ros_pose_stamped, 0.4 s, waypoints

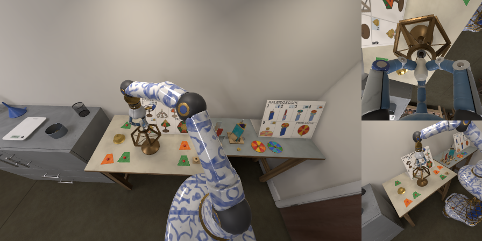R 471 401 268, -2 1 -100, -99 14 2, 20, tips 0 -20 132, 15 8 131, -15 8 131. Base. Camera 18 154 833, 66 2 -75, 3 -100 0
pose: {position: {x: 0.4712, y: 0.4006, z: 0.2680}, orientation: {x: 0.654, y: -0.756, z: -0.008, w: 0.004}}
gripper: {position: 0.0201}
thumb: {thumb_x: 0.0000, thumb_y: -0.0198, thumb_z: 0.1320}
index: {index_x: 0.0155, index_y: 0.0083, index_z: 0.1314}
middle: {middle_x: -0.0146, middle_y: 0.0081, middle_z: 0.1309}
base: {forward: 0.0000, left: 0.0000, turn_left: 0.000}

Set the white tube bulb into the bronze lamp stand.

pose: {position: {x: 0.4701, y: 0.4000, z: 0.2586}, orientation: {x: 0.654, y: -0.756, z: -0.011, w: 0.002}}
gripper: {position: 0.0052}
thumb: {thumb_x: 0.0000, thumb_y: -0.0141, thumb_z: 0.1291}
index: {index_x: 0.0102, index_y: 0.0037, index_z: 0.1281}
middle: {middle_x: -0.0104, middle_y: 0.0051, middle_z: 0.1285}
base: {forward: 0.0002, left: -0.0003, turn_left: 0.000}
